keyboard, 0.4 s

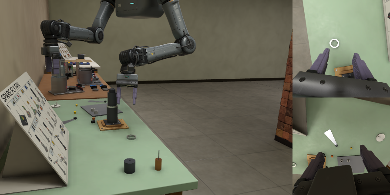R -466 179 1281, 0 100 0, -61 0 79, 94. L -80 284 1105, -1 91 -42, -100 -1 0, 59. Base. Camera 438, 1 23 97, 100 -3 0

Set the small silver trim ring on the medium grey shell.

L> d21 f73 s32 i17 q13 j2
